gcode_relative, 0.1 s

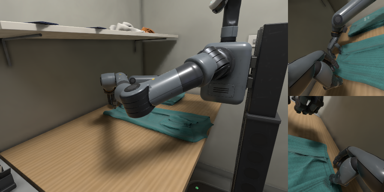R 751 -23 828, 12 13 -98, 71 68 18, 32, tips 17 22 124, 26 71 125, 6 71 125, -15 71 121. L 623 137 909, 8 -11 -99, -64 75 -14, 31, tips 17 -23 124, 26 -71 125, 6 -71 125, -15 -71 121. Base. Camera -6 833 1251, 49 -82 -31, -86 -51 -3

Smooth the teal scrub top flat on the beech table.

T1 G91 G1 X4.1 Y1.7 Z3.0 A0.3 B-0.6 C-0.7 S32.3
T2 G91 G1 X0.3 Y0.2 Z0.7 A0.0 B0.0 C0.5 S30.6
